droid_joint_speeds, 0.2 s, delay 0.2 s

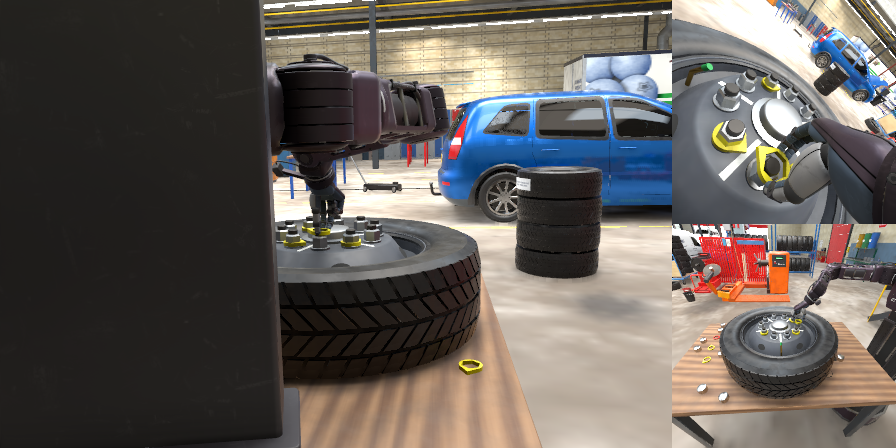R joints 90 42 -102 90 55 -68 83, 604 -195 253, -1 5 -100, 92 -40 -3, 37, tips 13 14 105, 20 64 106, 6 63 106, -9 36 48, -18 35 43. Torso joints 700. Base. Camera -572 -140 463, 98 -7 -17, -8 -100 -3

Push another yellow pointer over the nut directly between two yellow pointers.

[-0.10, -0.02, -0.01, -0.05, -0.08, 0.07, 0.04, 0.73, 0.000, 0.000, 0.000, 0.000, 0.000, 0.000, 0.000, 0.000, 0.000, 0.000, 0.000, 0.000, 0.000, 0.000, 0.000, 0.000, 0.000, 0.000, 0.00]
